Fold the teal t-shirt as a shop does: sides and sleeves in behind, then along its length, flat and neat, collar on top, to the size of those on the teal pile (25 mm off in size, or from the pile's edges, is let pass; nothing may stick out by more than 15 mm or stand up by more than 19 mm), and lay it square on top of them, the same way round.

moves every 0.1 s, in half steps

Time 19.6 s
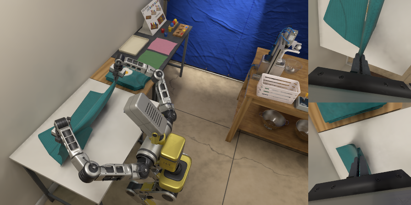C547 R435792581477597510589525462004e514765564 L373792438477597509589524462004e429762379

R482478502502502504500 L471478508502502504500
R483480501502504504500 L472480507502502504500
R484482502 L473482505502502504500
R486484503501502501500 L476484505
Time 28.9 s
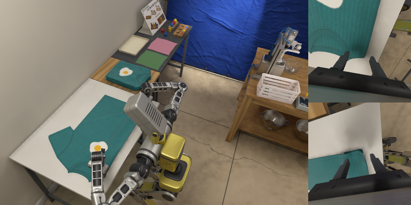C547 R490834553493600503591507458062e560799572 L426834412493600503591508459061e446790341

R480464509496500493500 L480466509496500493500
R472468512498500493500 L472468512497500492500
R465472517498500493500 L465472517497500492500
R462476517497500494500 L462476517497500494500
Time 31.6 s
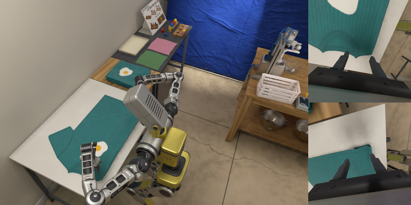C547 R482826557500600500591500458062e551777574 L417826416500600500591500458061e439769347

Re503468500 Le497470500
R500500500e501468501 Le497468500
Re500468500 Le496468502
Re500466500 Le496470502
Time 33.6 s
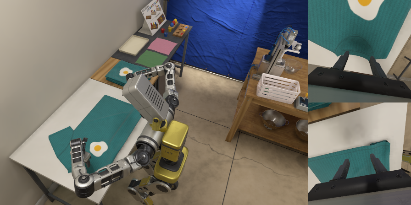C547 R464827565500600500591500458062e535758576 L400827424500600500591500458061e428754359

R429510529 L432510535e468496552
R429512529 L430512533e471500552
R429514529 L432514535e472506553
R433516528 L435518532e473510555
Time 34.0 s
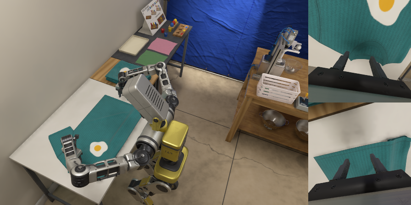C547 R449830571501600500591499458062e520756575 L385830432500600500591500458061e422754371

R436520528 L437520532e476512555
R440528526 L440526529e478518556
R444534524 L446534526e480524553
R451538520 L451538523e483528550
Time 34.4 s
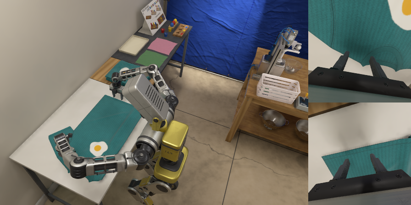C547 R436836576501600500591499458062e506759571 L373836438500600500591500459061e417758383

R457536517 L458538521e487528546
R464534515 L464534518e490524543
R471530514 L471530514e494524533
R483518509 L483516509e498516517
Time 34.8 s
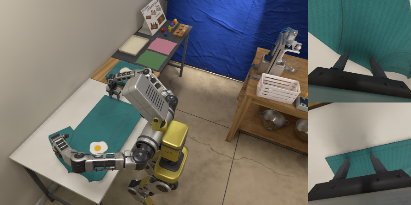C547 R429843579501600500591499458062e497765567 L366843441500600500591500458061e414764392

L494506503500500500500e499508507
Le500498503
L501500499
R500500500
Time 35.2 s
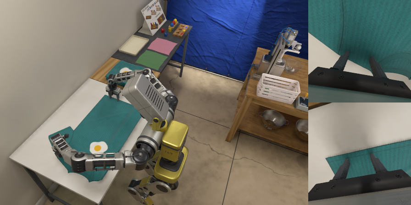C547 R429843579500600500591500458062e496766567 L366843441500600500591500458061e414765393

hold
R500504500 L499504499
R499508501 L499508499
R496512502 L500512500
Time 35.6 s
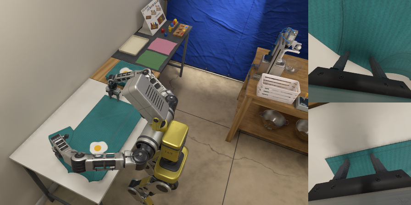C547 R429844579500600500591500458062e496766567 L366844441500600500591500459061e414765393

R496512502 L500512500
R497512500 L500512500
R497510500 L499510499
hold
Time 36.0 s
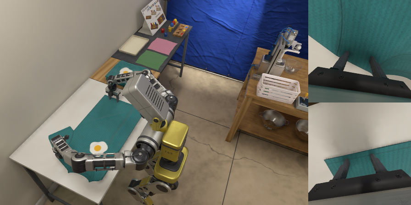C547 R428846580500600500591500458062e495767566 L366846441500600500591500458061e414766394

L500504500
R500504500500500500490 L500504500500500500490
R500504500500500500490 L500504500500500500490
hold
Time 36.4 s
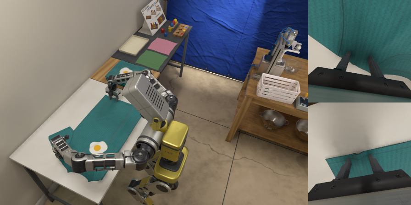C547 R428846580500600500591500458052e495767566 L366846441500600500591500458052e414766394

hold
R501504501500500500494 L500504500500500500494
hold
hold
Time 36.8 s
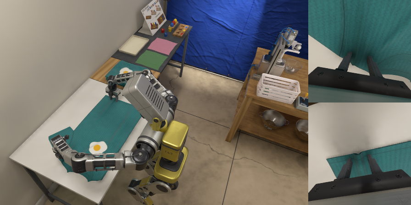C547 R428846580500600500591500458046e495767566 L366846441500600500591500459046e414766394

hold
R500504500500500500492 L500504500500500500492
hold
R500504500500500500493 L500504500499500499493
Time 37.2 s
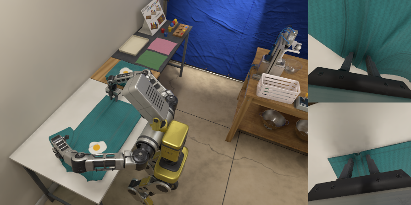C547 R428846579499600500591501458031e495767566 L366846441500600500591500459031e414766394

hold
L500504500500500500500
hold
R501504501501500499493 L501504499500500500493
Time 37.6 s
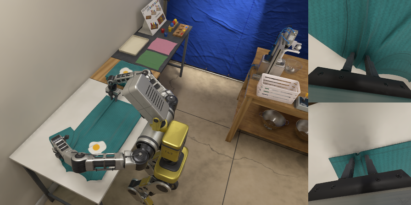C547 R428846579499600500591501458025e495767566 L366846441500600500591500459025e414766394

hold
hold
hold
R500504500499500499493 L499504499500500500493
hold
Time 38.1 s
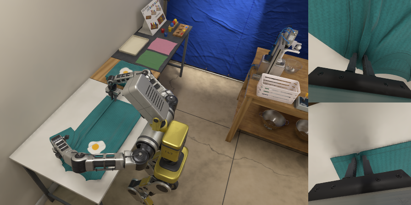C547 R428846580500600500591500458018e495767566 L366846441500600500591500458018e414766394

hold
hold
R501506501500500500492 L501504499499500499493
hold
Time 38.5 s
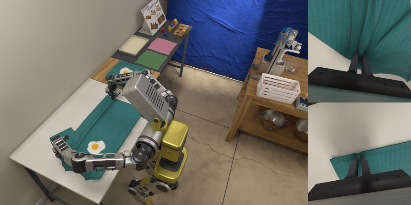C547 R428846580500600500591500458011e495768566 L366846441500600500591500459011e414766394

hold
hold
R501504501500500500494 L500504500500500500494
R501504501500500500494 L500504500500500500494
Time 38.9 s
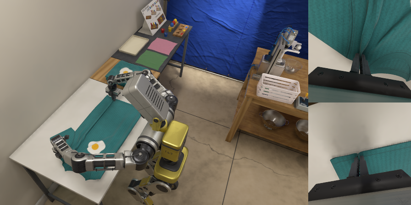C547 R428846580500600500591500458004e495768566 L365846441500600500591500458004e414766394

hold
hold
hold
L501504499500500500490
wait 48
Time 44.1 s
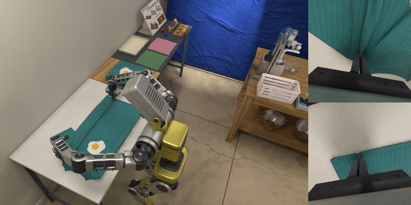C547 R428846580499600500591500458004e495768566 L366846441500600501591500458004e414766393

R504496498 L503494497
R507484498 L504484496
R510474498 L504474496
R510470498 L507470496
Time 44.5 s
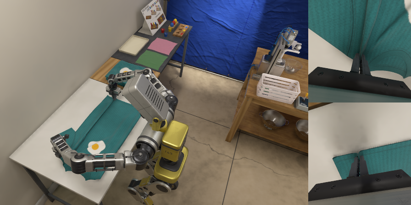C547 R430842579500600500591500458004e497766567 L366842440500600500591500458004e414765392

R510470498 L508470494
R511468497 L508468494
R513464495 L511466494
R514462494 L514462494
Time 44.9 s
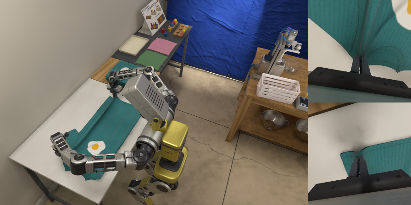C547 R432835578500600500591500458004e501762569 L369835439500600500591500458004e415761388

R517462494 L514462491
R518460492 L515460492
R518458492 L520458491
R521458489 L522456491
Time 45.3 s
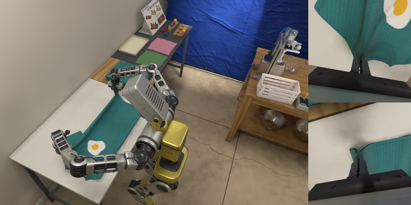C547 R436826577499600500591501458004e506758571 L372826437500600500591500458004e417756383

R524458489 L522456488
R527456489 L524456489
R528456488e528474505 L526456486
R529456486 L529456486
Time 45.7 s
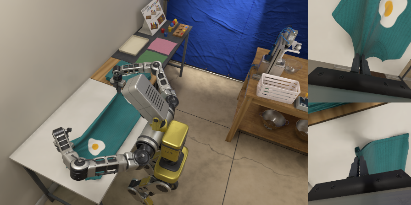C547 R441817574499600500591500458004e512753572 L378817435500600500591500459004e420752378

R531458485 L531458485
R532458486 L532458486
R533458485 L533458485499500499500e518478475
R536458485500500497500 L535460483
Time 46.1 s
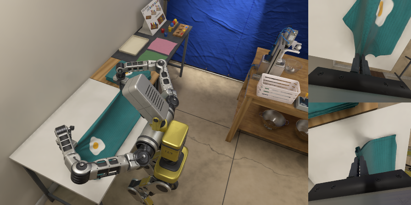C547 R448808571500600500591500458004e520750573 L385808432500600500591500459004e423747372

R538460483 L539460482498500496500
R539462482498500496500 L540460480
R542462482 L540462480498500496500
R543464480498500496500 L542466482
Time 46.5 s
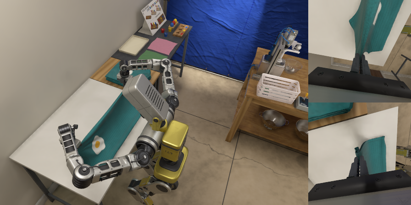C547 R457800567502600499591498458004e527749574 L393800428502600499591498459004e427745366

R543468480497500494500 L543468480498500496500
R543474480 L543472480498500496500
R543478480498500496500 L543478480498500496500
R543482480498500496500 L543480480497500497500e519494477
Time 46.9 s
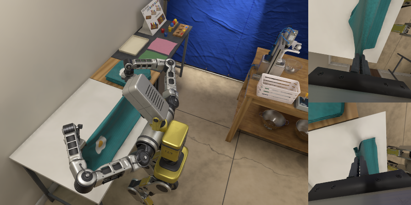C547 R466794563504600498591495458004e534749574 L403794423505600499591495459004e431745360

R542484482 L542484479497500497500
R542486482498500496500 L540486480498500496500
R542486482 L542488482498500496500
R539488482e530504498 L539488482
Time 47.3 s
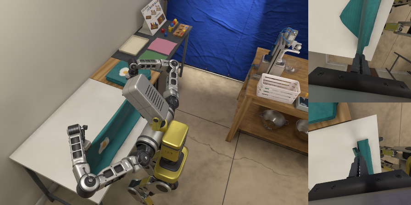C547 R475791559506600497591493458004e540751575 L411791419507600497591493459004e435745355

R538490483499500499500 L538490483499500499500
R538492483498500496500 L538490483498500496500
R536494485 L535492483
R533494485 L533494485
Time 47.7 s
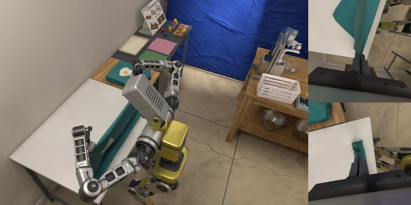C547 R483790555508600497591492459004e546753574 L419789416508600497591491459004e438747351

R531494485499500499500 L532496486499500499500
R529496486497500497500 L529498486
R528500488 L526498486500500497500
R524500489500500497500 L522498488500500497500
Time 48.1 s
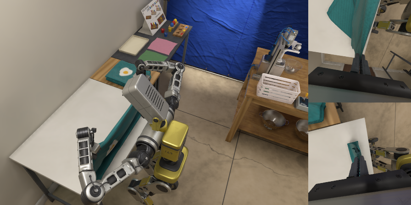C547 R489789552509600496591490459004e550756574 L425789413509600497591490459004e440749348

R515500492 L514500494
hold
L500500500
hold
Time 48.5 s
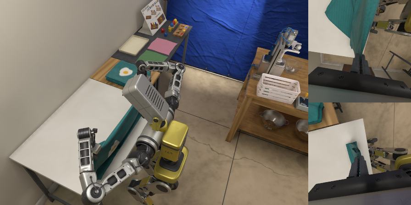C547 R490789552509599496590490459004e551757574 L426789413510599496591490459004e441750347

hold
hold
hold
hold
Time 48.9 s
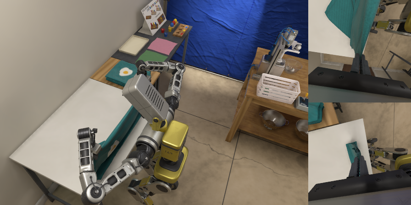C547 R490789552510599496590490459004e551757574 L426789413510599496591490459004e441750347

hold
hold
hold
hold
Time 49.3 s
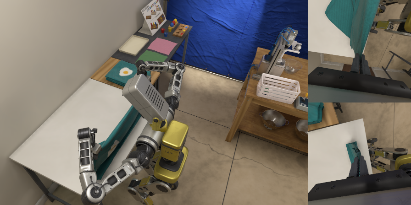C547 R490789552510599496590490459004e551757574 L426789413510599496591490459004e441750347

hold
hold
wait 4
R503494500501500501500 L503494497e506492497
R504488498502500504500 L506488497500500503500
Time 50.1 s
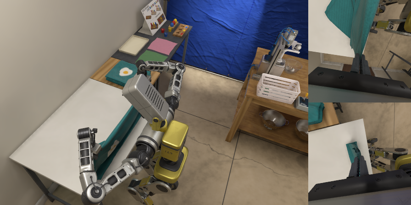C547 R490788552509600496590490459004e551757574 L427788412509599496591490459004e441749347

R508484497503500506500 L508484497502500507500
R510482495503500506500 L510484495502500507500
R510480495502500507500 L510480495504500507500
R510478495503500508500 L510478495504500507500
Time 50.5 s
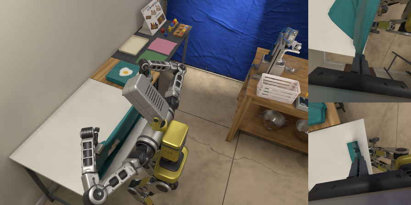C547 R492784551504600498591496458004e553757574 L429784411504600499591496459004e443749345

R511478497504500507500 L510476495503500508500
R511478497504500507500 L510478495503500508500
R510478495503500508500 L510480495503500506500
R510480495502500507500 L508480494503500506500
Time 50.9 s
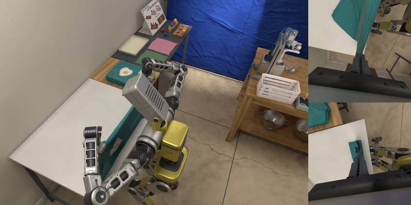C547 R495780550498600501591503458004e555758573 L431780411499600501591502459004e445749344

R508484497503500506500 L507482496503500506500
R506488497 L506486497503500506500
R501492499501500501500
R500496500
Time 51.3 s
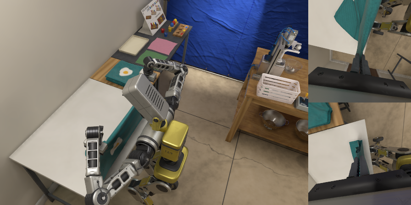C547 R495778549496600502591505458004e556758573 L432777410496600503591505459004e446750343

L500500500
hold
hold
hold
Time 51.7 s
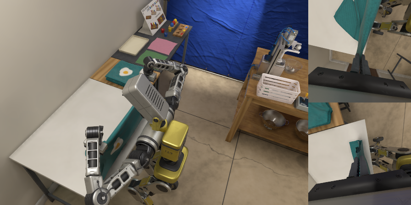C547 R496777549496600502591505458004e556758573 L432777410496600503591505459004e446750343

hold
hold
hold
hold
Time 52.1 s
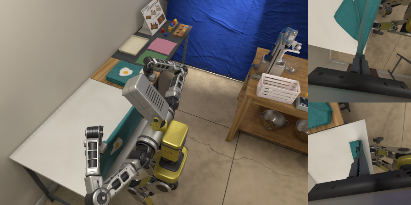C547 R496778549496600502591505458004e556758573 L432777410496600503591505459004e446750343

hold
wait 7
R499508501 L500508500
R499516501 L499516501499500499500
R499522501499500499500 L496522502
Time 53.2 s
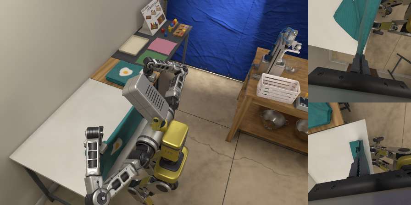C547 R495779550495600502591505458004e556759573 L432779410496600502591504459004e446750343

R497524500498500496500 L496522502499500499500
R496524502498500496500 L496522502499500499500
R494524503498500496500 L494524503498500496500
R493524504498500496500 L494526503498500496500
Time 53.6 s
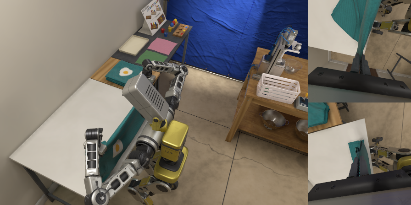C547 R494784550498600501591502458004e556760573 L431784411498600501591502459004e445751343

R493524504498500496500 L492526503497500494500
R490524505497500494500 L489524503497500494500
R486526506496500493500e492490500 L486524506497500492500
R483526509495500490500e487484502 L485526508495500490500
